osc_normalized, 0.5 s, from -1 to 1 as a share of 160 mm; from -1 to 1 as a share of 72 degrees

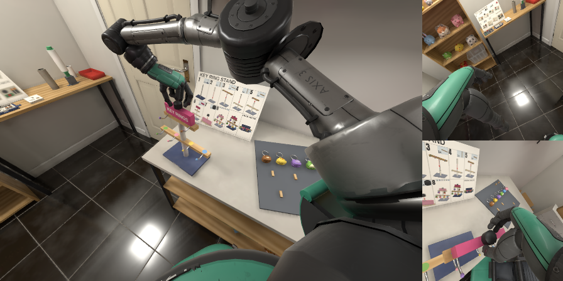R 550 -121 1112, 0 -2 -100, -35 -94 2, 36, tips 15 21 125, 24 72 125, 6 72 125, -10 43 57, -22 41 51. L 253 463 1276, 11 -17 -98, -82 -57 1, 96, tips 15 12 123, 21 -106 124, 4 -106 125, -13 -107 122, -28 -104 102. Base. Head -25 43. Camera 98 -35 1378, 63 -31 -71, -42 -91 2

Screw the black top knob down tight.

[-0.003, 0.002, -0.001, 0.000, 0.000, 0.206, 0.14, -0.001, 0.008, 0.005, 0.000, 0.000, 0.000, 0.000, 0.000, 0.000, 0.001, -0.015, 0.028, 0.004, -0.005, 0.035, 0.000, 0.000, 0.000, 0.000, 0.000, 0.000, -1.00, 0.000, 0.000, 0.000, 0.000, 0.000, 0.000, 0.000, 0.000, 0.000, 0.000, 0.000, 0.000, 0.000, 0.000, 0.000, 0.000, 0.000, 0.000, 0.000, 0.000]
